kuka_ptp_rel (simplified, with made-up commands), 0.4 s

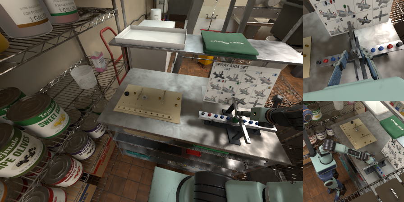R joints 92 32 56 125 5 8 -53, 475 -267 153, 61 1 -79, 2 -100 1, 45. Torso joints 424. Base. Camera -4 154 678, 65 16 -75, 24 -97 0

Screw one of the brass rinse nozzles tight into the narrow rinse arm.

PTP_REL {A1 -9.83, A2 -3.19, A3 -0.98, A4 -5.08, A5 -4.54, A6 14.17, A7 0.08}
